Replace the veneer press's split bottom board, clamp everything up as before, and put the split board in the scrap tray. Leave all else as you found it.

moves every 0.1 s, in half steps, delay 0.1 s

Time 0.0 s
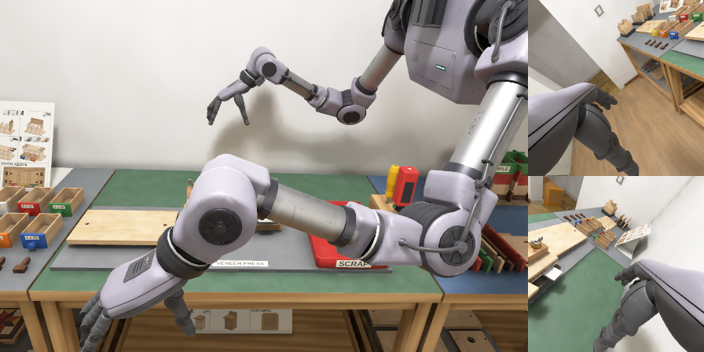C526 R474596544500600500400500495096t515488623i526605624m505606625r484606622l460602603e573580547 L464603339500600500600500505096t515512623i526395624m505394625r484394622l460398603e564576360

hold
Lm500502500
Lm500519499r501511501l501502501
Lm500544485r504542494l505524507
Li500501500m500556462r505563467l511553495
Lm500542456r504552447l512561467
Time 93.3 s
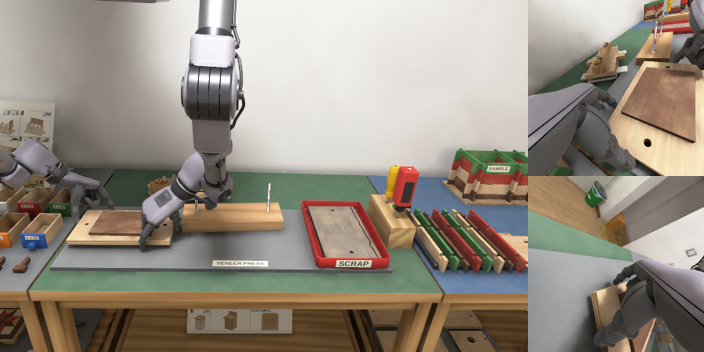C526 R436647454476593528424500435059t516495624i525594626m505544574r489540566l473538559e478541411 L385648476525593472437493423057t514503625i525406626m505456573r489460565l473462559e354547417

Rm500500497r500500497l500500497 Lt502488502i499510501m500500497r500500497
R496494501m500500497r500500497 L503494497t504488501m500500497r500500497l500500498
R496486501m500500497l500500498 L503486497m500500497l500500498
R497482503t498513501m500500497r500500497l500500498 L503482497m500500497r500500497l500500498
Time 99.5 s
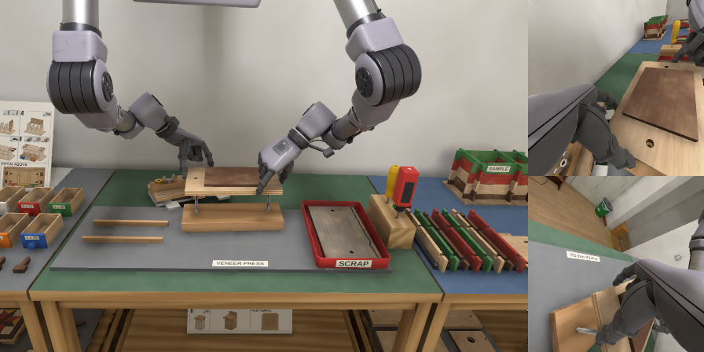C526 R508618476475593528427501432057t515496625i525591626m505545563r488543556l472540551e555531419 L456619496525593473439493421055t514502625i524409626m505455563r488457556l472459550e418543419

R496510501i501492501 L506510498
R494506502i501492501 L504506499
R495502504i501492500 L504502499
Ri501492500
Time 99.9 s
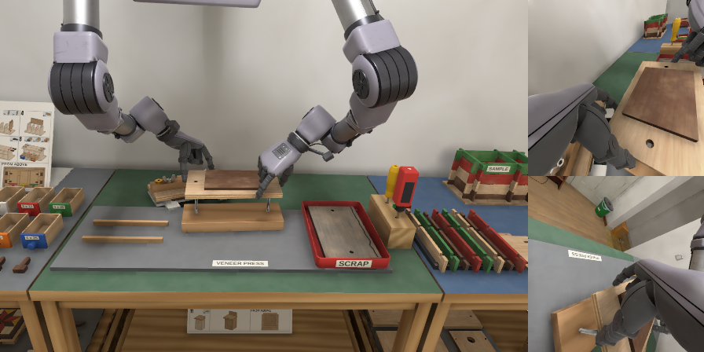C526 R508620476475593528427501432057t515496625i525591626m505545563r488543556l472540551e554532419 L456621496525593473439493421055t514502625i524409626m505455563r488457556l472459550e418543419

Ri501492500
Ri501492501 L504500500499500498500
R494506502i501492501 L504506500
R494516502i501492501 L504516499
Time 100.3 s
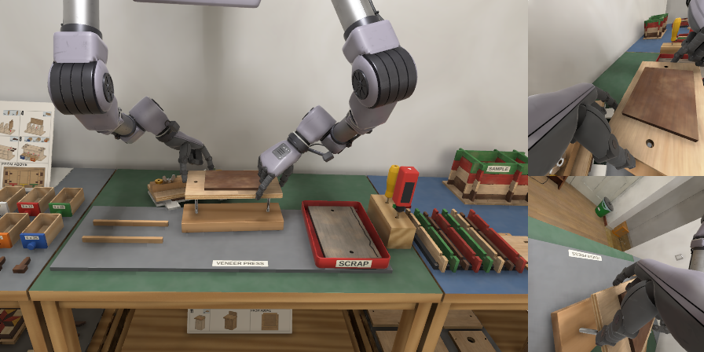C526 R508621476475593528427501432057t515496625i525591626m505545563r488543556l472540551e554532419 L456621496525593473439494421055t514503625i524409626m505455563r488457556l472459550e418543420

R494530502i501492500 L504532499
R497544503i501492500 L504544499
R497550503i501492500 L504552499
R495552504t497514501i501492501 L504552499
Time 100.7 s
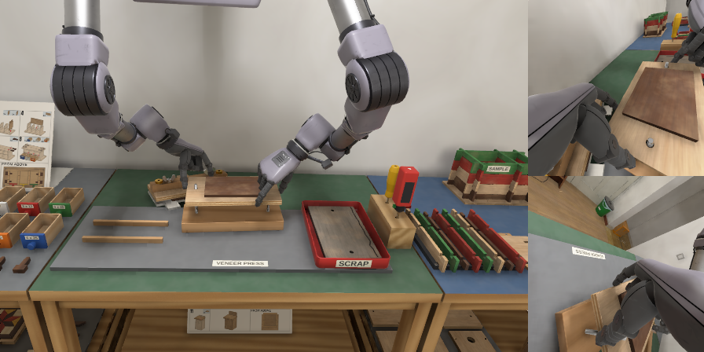C526 R508627476475592528427501432057t515496625i524591626m505545563r488543556l472540551e551535421 L456628496526593473439494421055t514502625i524409626m505455563r488457556l472459550e418545422

R495548504i501492501 L504548499
R494542502i501492501 L504544500
R494530502i501492500 L504532500
R496520501i501492500 L506522498
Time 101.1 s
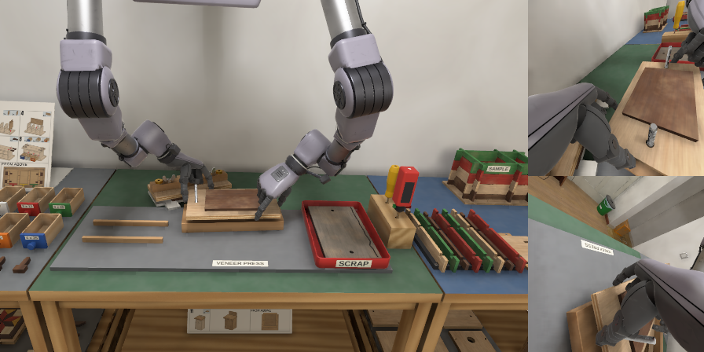C526 R508638476474592528427501432057t515496624i525591626m505545563r488543556l472540551e547539425 L456638496526593473439494421055t514502625i524409626m505455563r488457556l472459550e418548427

R497514503i501492500 L506514498
R496512501t498512501i501493500 L504512499t505489501i499506500
R497506503t499505501i500497501 L503506501t502496501i499502500
R499500503t500499500i500500501 L500502500t500501500i500499500
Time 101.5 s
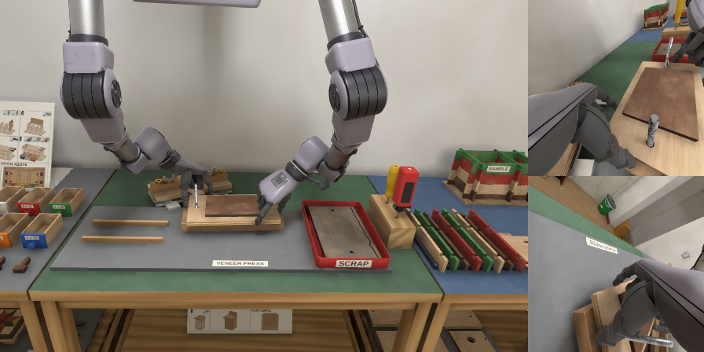C526 R508642476474592528427501432057t515496624i525591626m505545563r488543556l472540551e546541427 L456642496526593473439494421055t515502625i524409626m505455563r488457556l472459550e418549430

R503498501i500501500 L498498501
R504498499t500499500 L496498501t500501500i500499500
Rt500499500i500501500 L496498501i500499500
Rt500497500i500502500 Lt500503500i500498500
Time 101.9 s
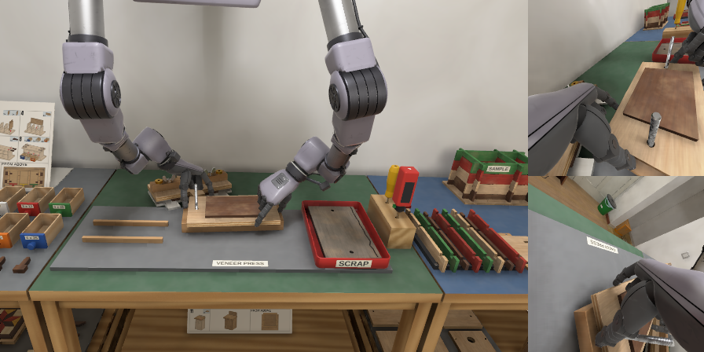C526 R509642476474592528427501432059t515495624i525592626m505545563r488543556l472540551e546541427 L456643496526593473439494421057t514504624i525408626m505455563r488457556l472459550e417549430

Rt500498500i500504500m500499502r500499502l500499501 L498500501t500502500i500496500m500501502r500501502l500501502
Rt501500500i500505500m500499505r500499505l500499504 Lt501501500i501495500m500501506r500502506l500501504
Rt500502500m500500506r500499505l501498506 Lm500502507r500503506l500501504
Rt500501500m500500506r500499505l500499506 Lm500501507r500502507l500501505
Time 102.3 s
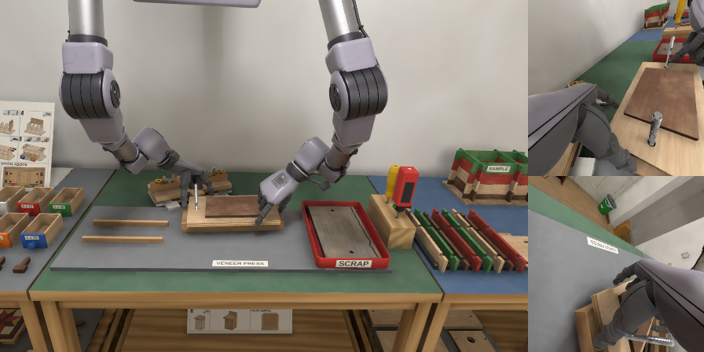C526 R509642476474592529427501432063t515492624i525595626m505545564r488543557l472539551e546541427 L456642496526593473439494421061t514506624i525405626m505456564r488457557l472460551e417549430

R500496500m500500506r500499505l500499504 L500496500i500499500m500500505r500501505l500501504
R500484500m500499505r500499504l500500503 L500486500m500499504l500501504
R500472500t500503500i500499500m500499504r500499503 L500474500t500498500i500502500r500500502l500501503
R502464499t500507500i499495499r500499502 L500462500t500494500i499506500
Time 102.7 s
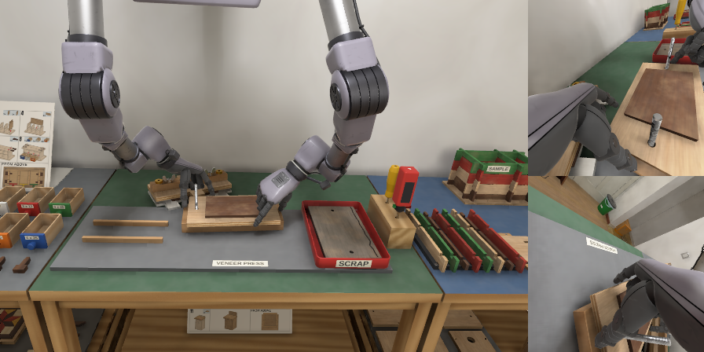C526 R509641476474592529427501432063t515494624i525598626m505544572r489541564l473538558e547540426 L456642496526593473439494421062t515506625i525401626m505457572r489460565l473461557e417549429

R500450500t500509499i499492499 L500450500t500491500i499508500l500501501
R500430500t500510495i499491496 L500430500t500490495i499509495
R497418503500502500500t500511490i499490492 L498418501t500489490i499510491
R492418512500504500500t500511486i499490488 L490418508503502501500t500490486i499510487
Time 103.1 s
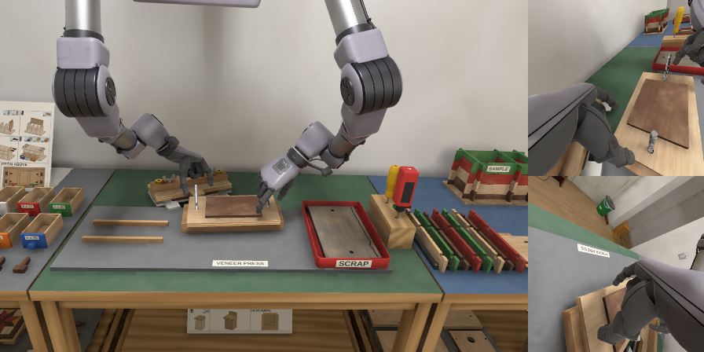C526 R509629476474592529427501432048t515504623i524590625m505543574r489540566l473538559e551535422 L456630496526593473439494421048t515497624i524411625m505456574r489460566l473462560e417546423

R479436528499506503500t500506491i499492489 L477436524506504504500t500494491i500506491
R458482553500510504500t500503493 L457480545512508508500t500496493i500504493
R442516572501516504500t500501500i500499500 L440514562515512511500t500498500i500501500
R434528579500518504500t501507498i500495499m500500498r500500498l500500499 L432526567518514512500t500493499i499507499m500500498r500500498l500500498
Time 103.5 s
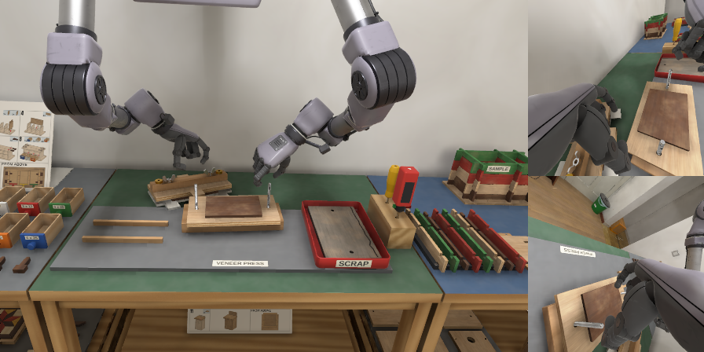C526 R505617482475592529424500435032t515514611i524578612m505543574r489540566l473538559e552534421 L451618501522595477437495422033t515486611i524421612m505456574r489460566l473463560e413545421

R436530578500516504500t500501500i500500499m500500499r500500499l500499500 L435528564518512512500t500499498i500501498m500500501r500501500l500500499
R440530577501516504500t500504499i500496498m500500499l500500499 L437528563518512514500t500496499i500504498m500500499r500500499
R439528575501516504500t500508497i499492496m500500497r500500497l500500498 L437528563518512514500t501492498i500507497m500500497r500499498l500499498
R439528575500518504500t500511497i499489495 L437528563518512512500t500502499i500498499m500500501r500500501l500500501
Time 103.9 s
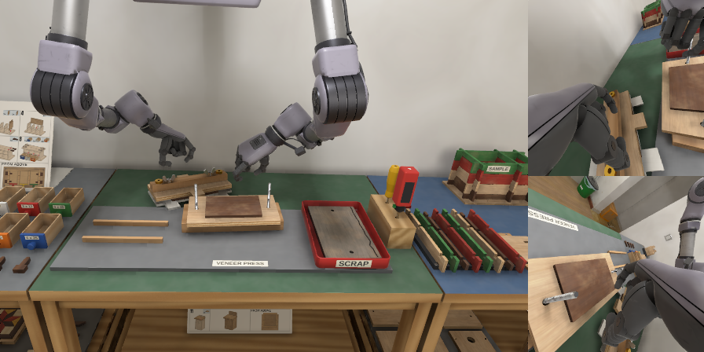C526 R492622497476592532417498444027t516518609i524576611m505544573r489540565l473537559e536546431 L438623514512598487431499428027t515483609i523425611m505456574r489460565l473463559e401550433

R438528578500518504500t500499500i500501500m500500502r500500502l500500501 L435530564518512514500t500504499m500500502
R438528573501516502500t500492501i501508502 L437528563518512514500
R446534566499516503500r500500503 L444534556515510511500
R456546553497512503500 L453548544510508509500
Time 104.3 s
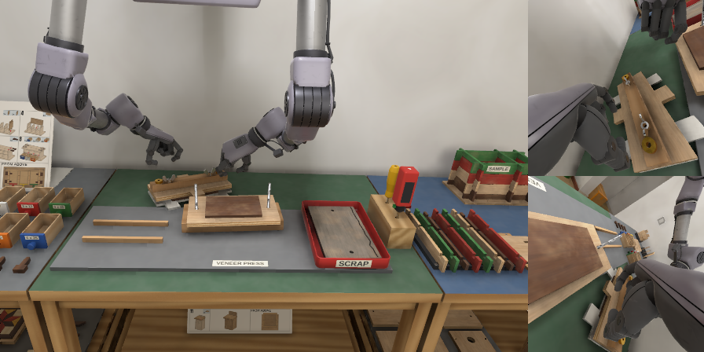C526 R477630516478591536410495457022t516521608i523572609m505543573r489540565l473538559e523552443 L422630530500600501424501435029t516484608i524423609m505456574r489460566l473463559e394552444

R475558535497506503500 L472562528504506505500
R489568517494504502500 L488572513
R500564504494502500500 L498566505497500499500
R502546499 L500550500
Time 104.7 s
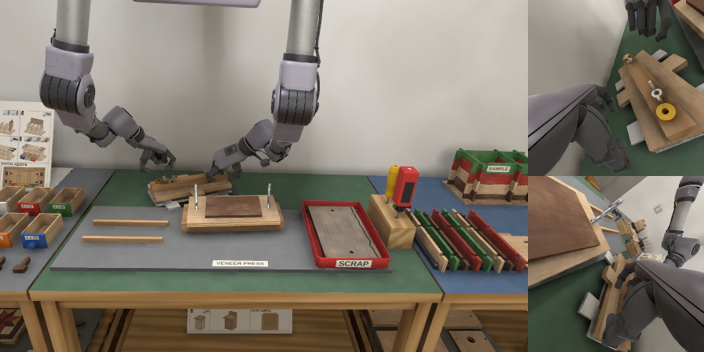C526 R470642524478592534408492463029t516516608i524577610m505544574r489540566l473538559e518555457 L414643538497600505421501439030t516484608i524423609m505456575r489460566l473463559e394554455

R500528500498500501500 L500530500
hold
L502502499
hold
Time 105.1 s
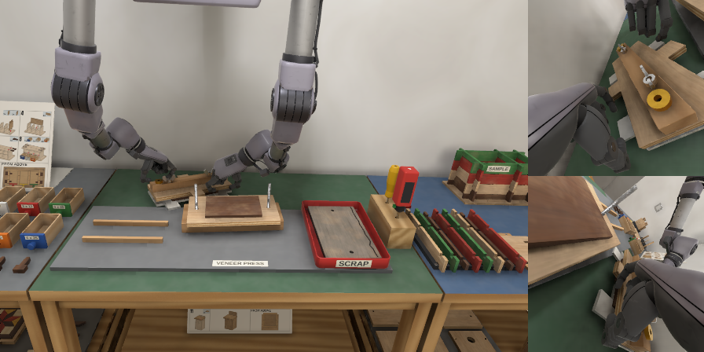C526 R471649524478592532407491463029t516516608i524577610m505544574r489540566l473538559e518556463 L414650538497600504421500439030t516484608i524423609m505456575r489460566l473463559e396555461

L500500500
R500504500 L498502501
R500510500 L498510501
R503518501 L500518500
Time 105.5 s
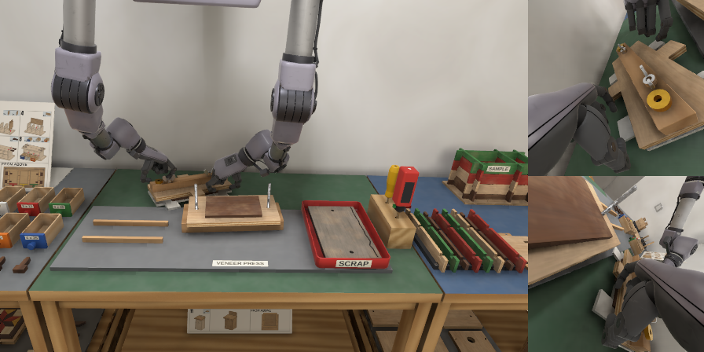C526 R471649524478592532407491463029t516516608i524577610m505544574r489540566l473538559e518556463 L414650538497600504421500439030t516484608i524423609m505456575r489460566l473463559e396555461

R502524499 L502524499497498499500
R502528499 L502526499
R502522499499500498500 L500522500
R502516499 L499518498
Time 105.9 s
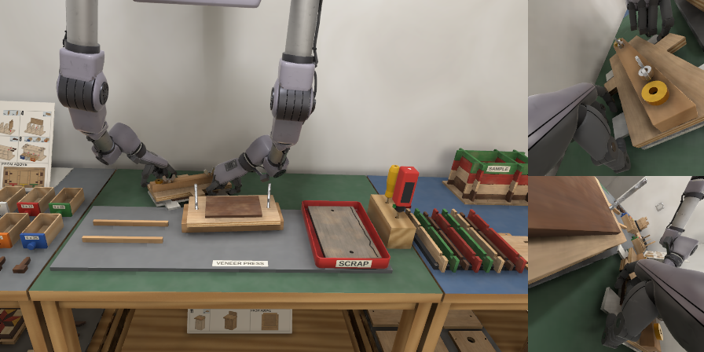C526 R471654524478592532407491463029t516516608i524577610m505544574r489540566l473538559e518556467 L414655538498600503421500438030t516484608i524423609m505456575r489460566l473463559e397555465

R501508497
R500502500
Rt500503500i500499500 L500500500i500501500
Rt500506500i500495500 Lt500496500i500504500
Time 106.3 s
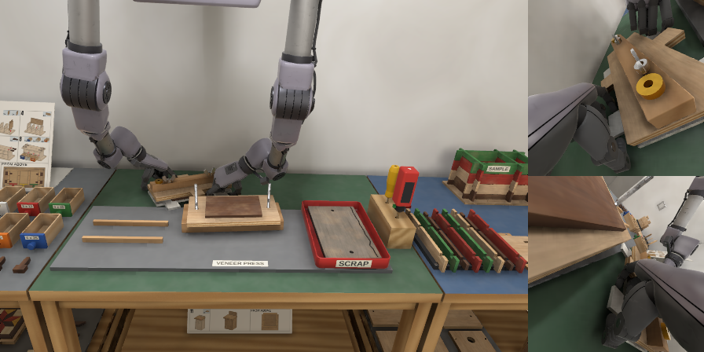C526 R471656524479592532407491463029t516516608i524577610m505544574r489540566l473538559e518556469 L414658537498600503421500438030t516484608i524423609m505456575r489460566l473463559e398555467

Rt500507500 Li500505500
Ri500495500 Lt500496500i500505500
Rt500501500i500498500 Lt500495500i500502500
Rt500505498i499492497m500500498r500500498l500500499 Li500499500
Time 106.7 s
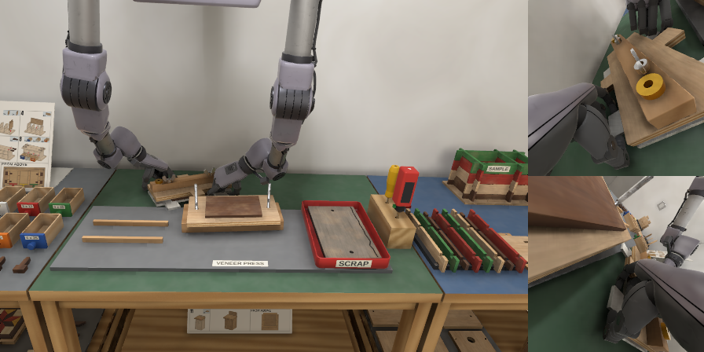C526 R471656524479592532407491463022t516522609i523573610m505544574r489540566l473538559e518556469 L414658537498600503421500438024t516481608i523427610m505456575r489460566l473463559e398555467

Rt501512496i499486494m500500497r500500497l500500497 Lt500498500
Rt502516495i499483492m500500497r500500497 Lt500497499i499506498m500500499r500499499l500500499
Rm500500497r500500497 Lt501491497i499514495m500500497r500500497l500500498
Rt502517495i499483493m500500497r500500497l500500498 Lt501485495i498519492l500500497
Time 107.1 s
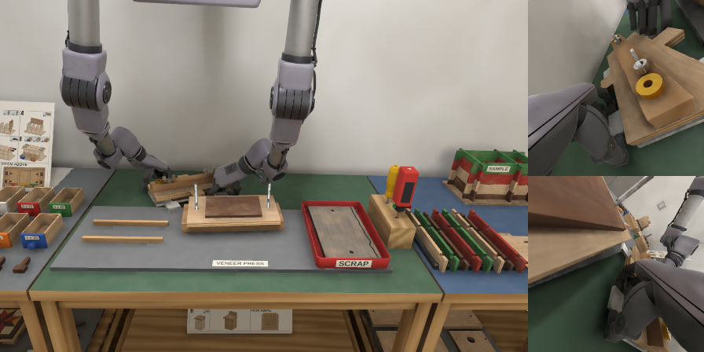C526 R471656524479592532407491463020t515522608i523571609m505544572r489540563l473538557e518556469 L414658537498600503421500438021t516478608i523427609m505456574r489460566l473463559e398555467

Rm500500497r500500497l500500498 Li499517493m500500497r500500497
Rm500500497r500500497l500500498 Lt502484495i499517493m500500497r500500497l500500498
Rm500500497r500501497l500501498 Lm500500497r500500497l500500498
R500494500 L500494500t502484495m500500497r500500497l500500498
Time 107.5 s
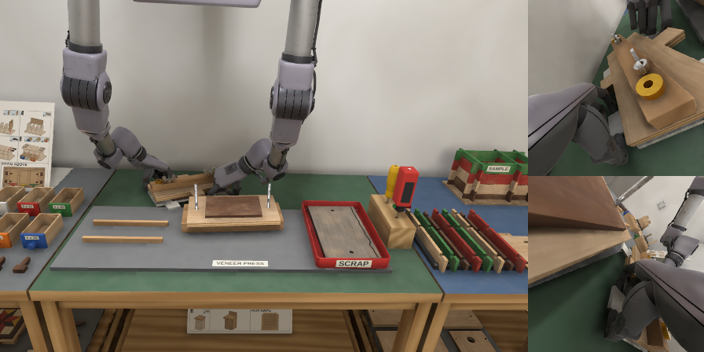C526 R471656524479592532407491463020t515523608i523571610m505544568r489540560l473538555e518556469 L414658537498600503422500438020t515477608i523429609m505456571r489460562l473463556e398555467

R500488500m500500497r500501498l500501498 L500488500m500500497r500500497l500500498
R498482501 L500482500
R499482503 L499480503m500500497r500499498l500499498
R498488501m500501498r500501499l500501499
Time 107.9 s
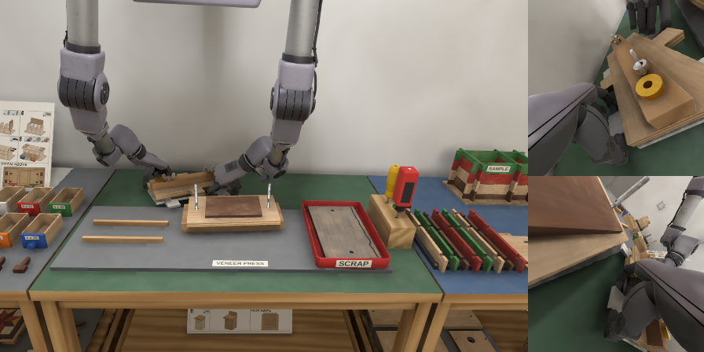C526 R471654524479592532407491463020t515523609i523571610m505544565r488541557l473539552e518556467 L414655537497600503422500438020t515477609i523429609m505456567r489460558l473463554e398555465

R500494500 L501494502m500500497r500499498l500499498
hold
hold
R501486502 L500486500m500499499r500498499l500499499
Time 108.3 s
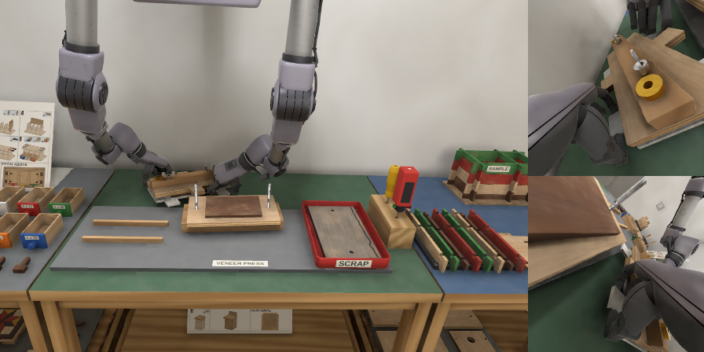C526 R471653524479592532407491463020t515523609i523571610m505545563r488542556l472540551e518556465 L414654537497600503422500438020t515477609i523429609m505456564r488459557l473461552e397555464

R502474499 L502474499
R505460485500502500500 L508460493502504499500
R513450467501506502500 L517452483502508499500
R524444446503510501500 L530442467502510499500
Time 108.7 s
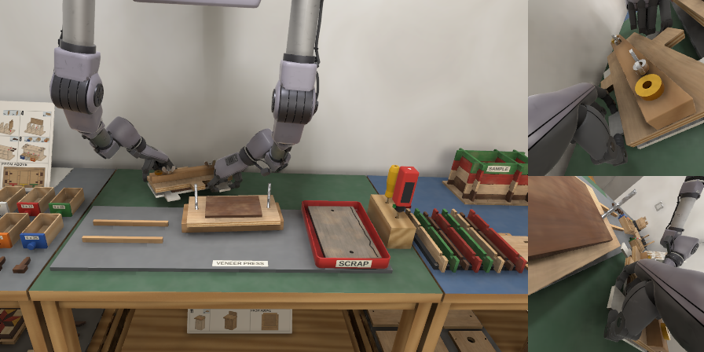C526 R472648523479592532407492464020t515523609i523571610m505545563r488542556l472540551e519556460 L415649537497600504421500439020t515477609i523429609m505455563r488457556l472461551e396555459

R531442430503512501500 L541438456502514499500
R532444423503514501500 L544440453502516499500
R534444427504514500500 L545442455504516499500
R533442425504514499500 L547440454504516499500
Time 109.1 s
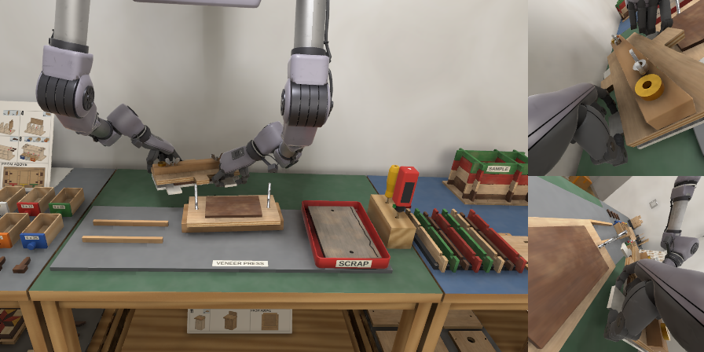C526 R478636509482592535404491473020t515523609i523571610m505545563r488542556l472540551e523550438 L423637528498600505416501446020t515477609i523429609m505455563r488457556l472461551e397553446

R533444425502514499500 L546442452502516499500
R529446431503514501500 L542444458502516499500
R526452440503512501500 L539450463502514499500
R518466457503508501500 L527464475502508499500
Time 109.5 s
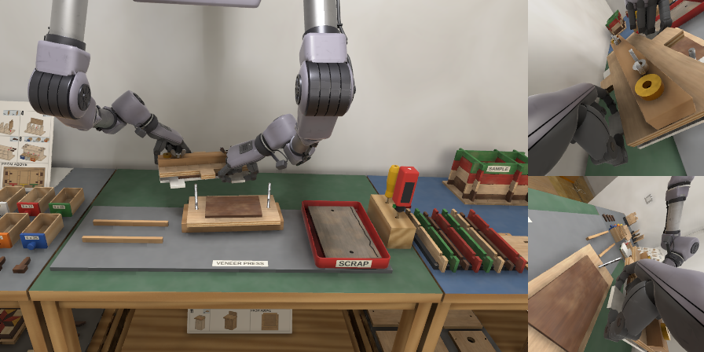C526 R485624493486591539402492483020t515523609i523571610m505545563r488542556l472540551e528538417 L432625518498600508410502456020t515477609i523429609m505455563r488457556l472461551e400550433

R510480475502506499500 L516478485501506497500
R503490490 L506488493
R501496497
hold
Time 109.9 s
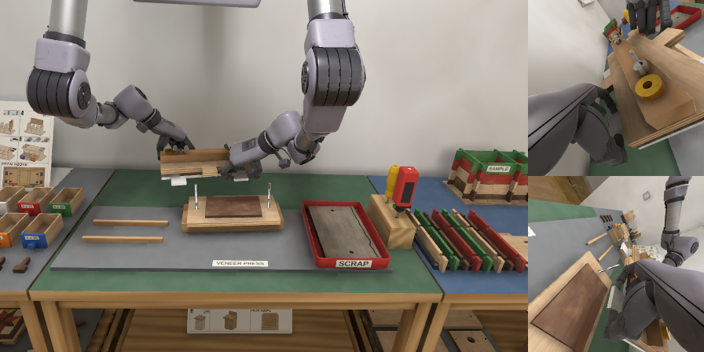C526 R488619486489591541401493488020t515523609i523571610m505545563r488542556l472540551e530531410 L437619514500600509408503461020t515477609i523430609m505455563r488457556l472461551e403548429

hold
hold
hold
Lt503483494l500499500
R500500500
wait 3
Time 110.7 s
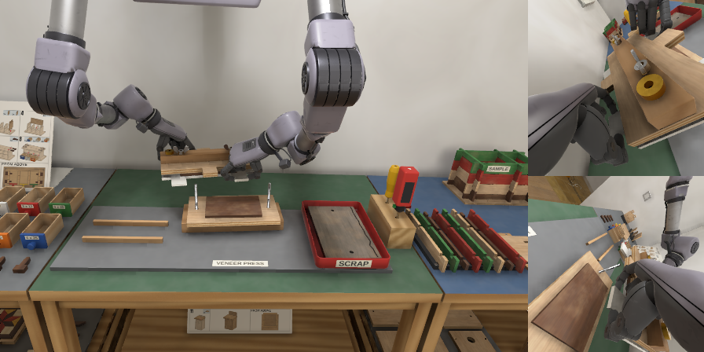C526 R488619486489591541401493488020t515523609i523571610m505545563r488542556l472540551e530531410 L437619514500600509408503461020t515477609i523429609m505455563r488457556l472460551e402548429

B497497496
B489488486
B478477473
B470469463
B469468462
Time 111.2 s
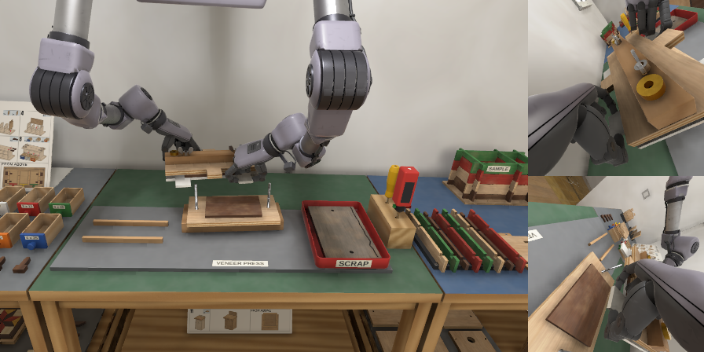C526 R494619482490591541401493492020t515523609i523571610m505545563r488542556l472540551e533531403 L443619512500600509407503464020t515477609i523429609m505455563r488457556l472460551e406548427

B476475470
B488487484
Rt504517494r500501499l500501499
hold
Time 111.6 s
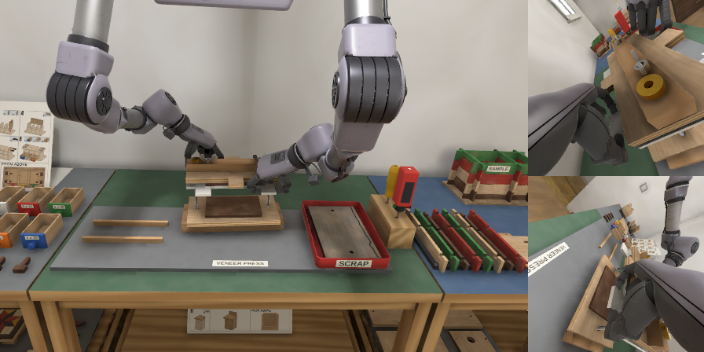C526 R508619468494591542400493501020t515523609i523571610m505545563r488542556l472540551e539531388 L460620502501600509404503473020t515477609i523429609m505455563r488457556l472460551e415548423

hold
hold
hold
R499500498 L500500500
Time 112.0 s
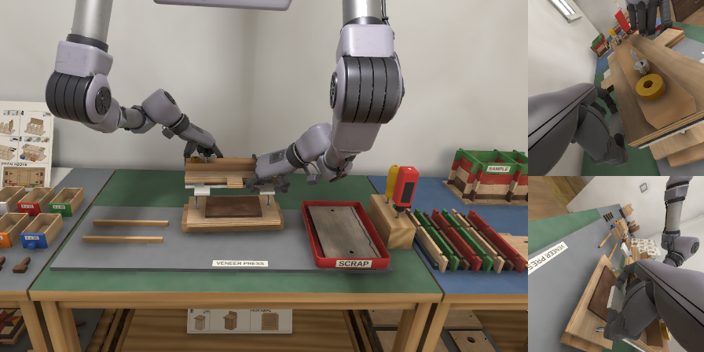C526 R507619469494591542400493501020t515523609i523571610m505545563r488543555l472541551e539531388 L459619503501600509404503473020t515477609i523429609m505455563r488457556l472460551e415548423

R499502496500502500500 L501502502500502500500
R499504496 L501506502
R500506500 L500506500
L500504500
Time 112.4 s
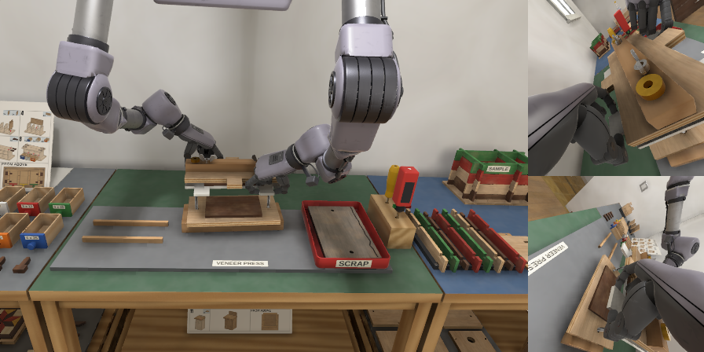C526 R506620469494591542400493501020t516523609i523571610m505545563r488543555l472541550e538531388 L459620504501600509404503473020t515477608i523429609m505455563r488457556l472460551e415549424

R500500500 L500500500
hold
hold
R500502500 L499502498
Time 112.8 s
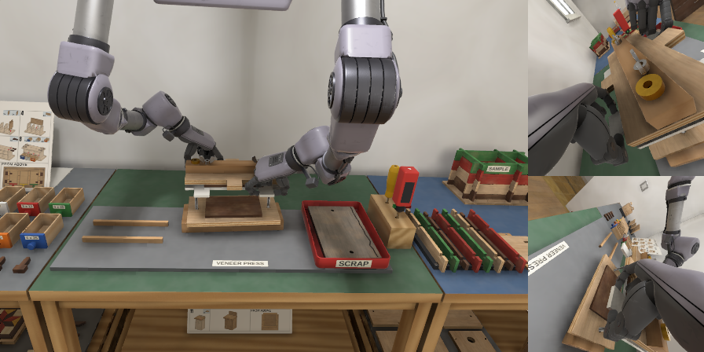C526 R506621469494591542400493501020t516523609i523571610m505545563r488543555l472541550e538532388 L459621504501600509404503473020t515477608i523429609m505455563r488457556l472460551e415549424

R500508500 L499508498499500498500
R500510500 L500510500
R501510502 L500510500
R500510500 L500510500
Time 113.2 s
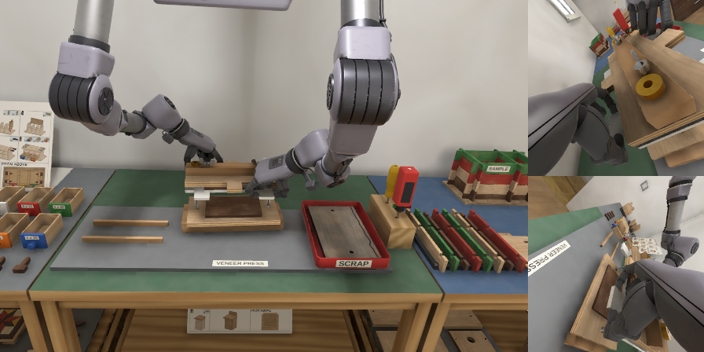C526 R506623469494591542400493501020t516523609i523571610m505545563r488543555l472541550e538532389 L459623503501600509404504473020t515477608i523429609m505455563r488457556l472460551e415549424

R499510498 L500510500
R500504500
hold
hold
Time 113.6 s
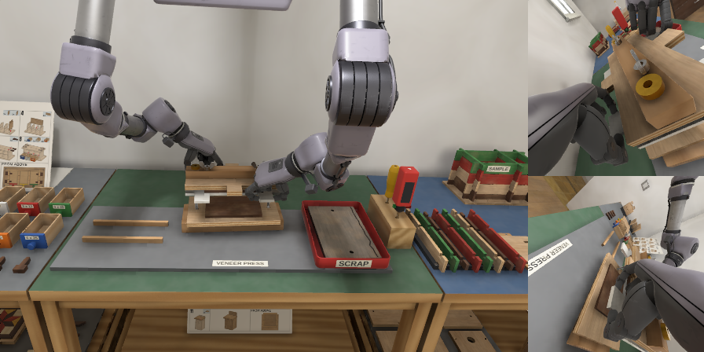C526 R506625469494591542400493501020t516523609i523571610m505545563r488543555l472541550e537533390 L459625503501600509404504473020t515477608i523429609m505455563r488457556l472460551e416549425

hold
R500508500 L500508500
R500518500 L500518500
R500524500 L501524502
R500526500 L499526503
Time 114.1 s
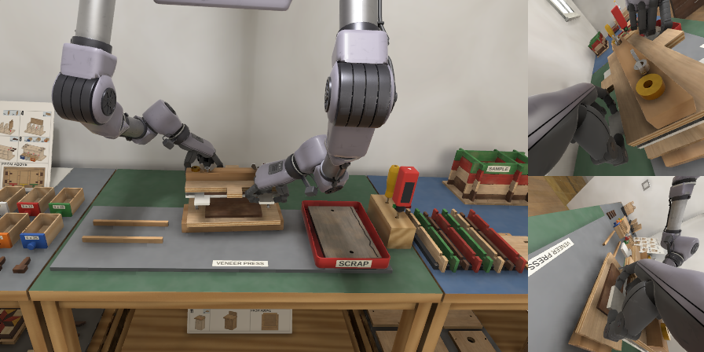C526 R506627469494591542400493501020t516523609i523571610m505545563r488543555l472541550e537534391 L459627503501600509404504473020t515477608i523429609m505455563r488457556l472460551e416549425

R500528500 L500526500
R499526498 L499524498
R499522498 L499522498
R499520498 L498520501
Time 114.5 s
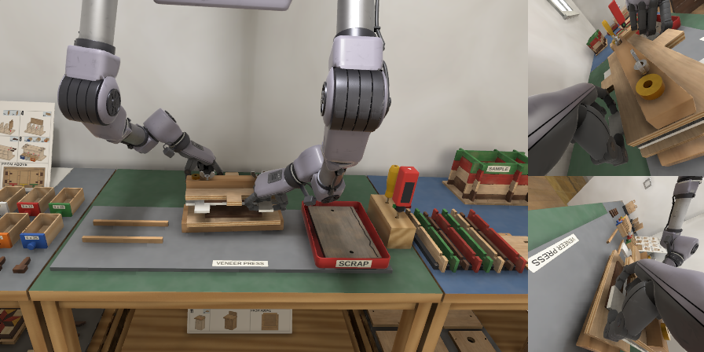C526 R506633469494591542400493501020t516523609i523571610m505545563r488543555l472541550e536537394 L459633503501600509404504473020t515477608i523429610m505455563r488457556l472460551e418550428

R500516500 L498516501
R500512500 L500512500
R500512500 L500512500
R500514500 L500512500
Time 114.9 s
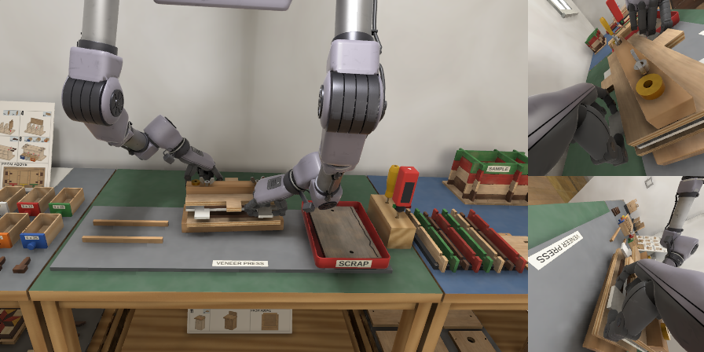C526 R506637469494591542400493501020t516523609i523571610m505545563r488543555l472541550e536539396 L459638503501600509404504473020t515477608i523429610m505455563r488457556l472460551e418551429

R500514500 L500512500
R500514500t502513495i499487494 L500514500t503487496i499513495
R500508500t501504499i500495499 L500510500t501496499i500505499
Rt500499500i500500501 Lt500501500i500500501
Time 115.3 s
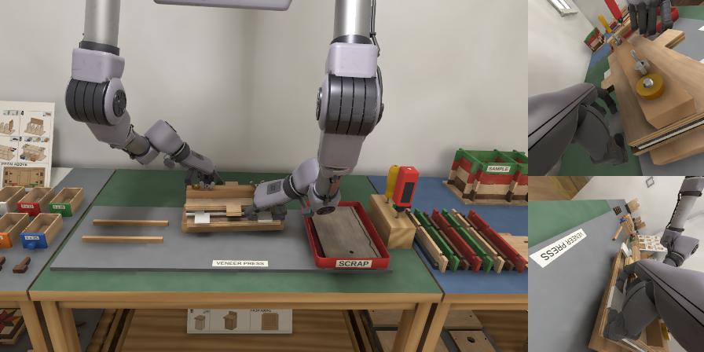C526 R506640469494591542400493501020t516523609i523571610m505545563r488543555l472541550e535540399 L459640503501600509404504473020t515477608i523429610m505455563r488457556l472460551e419552431

Ri500501500 Li500499500
Rt500499500i500501500
Lt500501500i500499499
Rt500497501i500503500 Lt500503500i500498499
Rt501494501i501505500m500499503r500499503l500499502 Lt500506500i500495500m500501503r500501503l500501502
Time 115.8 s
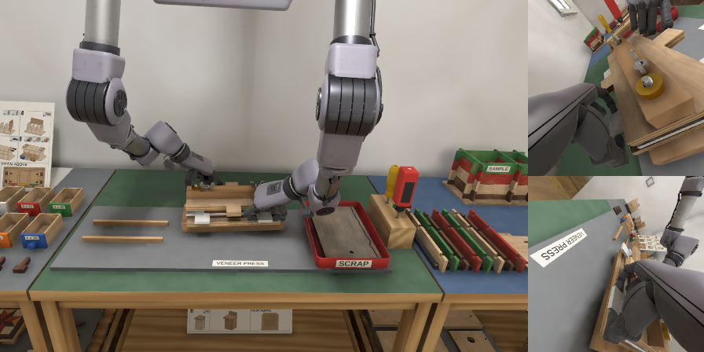C526 R506641469494591542400493501024t515520609i523573610m505545563r488543555l472541550e535540399 L459641503502600509404504473024t515480609i523427610m505455563r488457556l472460551e419552431

Rt501495500m500499507r500497506l500499504 Lm500501506r500502506l500501504
Rt500498499i500502499m500498507r500498507l500499504 Lt500502500i500498500r500503507l500501504
Rm500500506r500498506l500499505 Lm500500506r500502506l500501505
Rm500500505r500500505l500499504 Lm500500506r500501505l500501504
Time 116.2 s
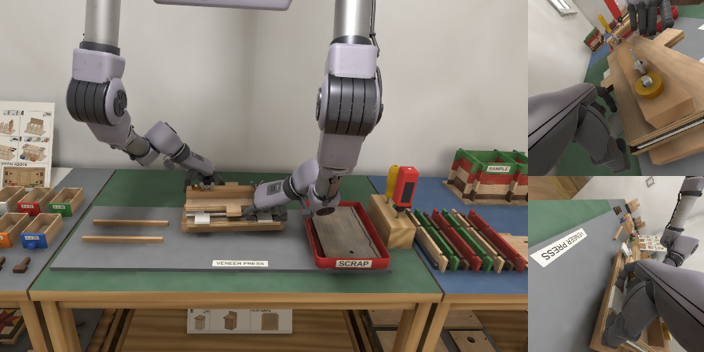C526 R506641469494591542400493501030t516515609i524578610m505543570r489541562l472539554e535540399 L459641503502600509404504473030t515485609i524423610m505456568r489460562l473461555e419552431

Rl500499504 Ll500501504
Rr500500502l500499503 Ll500501502
Lm500500501
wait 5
R500486500 L500488500
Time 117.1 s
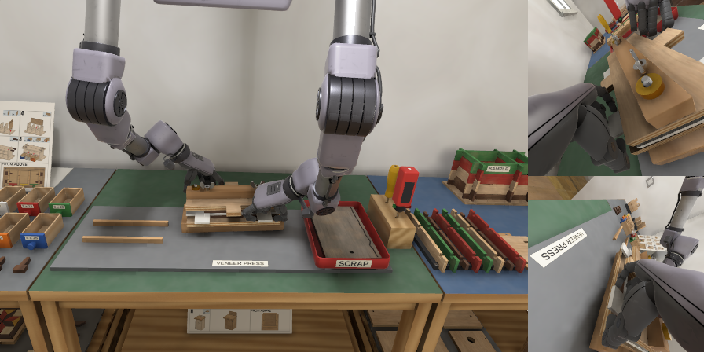C526 R506641469494591542400493501029t515516608i524577609m505543574r489540566l473538560e535540399 L459641503502600509404504473030t515484609i524423609m505456574r489460566l473462559e419552431

R500474500t500501500i500498500 L500474500t500499500i500502500
R501464497t500504500i499495500 L500462500t500496500i499505500
R500452500t500508500i499492500 L498452501t500492500
R500430500t500506500i499495500 L500432500t500494500i499505500
